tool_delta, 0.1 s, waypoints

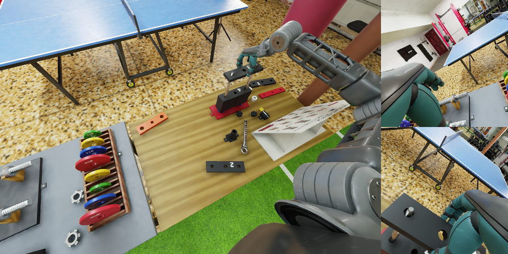R 263 459 585, 1 100 -2, -43 2 90, 49, tips 16 14 125, 24 79 125, 6 79 125, -10 43 55. L -481 391 -69, -27 92 28, 65 39 -65, 96, tips 15 12 123, 21 -106 124, 4 -106 125, -13 -107 122. Base. Head -45 60. Camera 757, 0 87 50, 100 0 0

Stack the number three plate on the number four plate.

R499501495500500500485t504544486i498477495m499477493r500499500 L501499500500500499500 B500500500 E495501
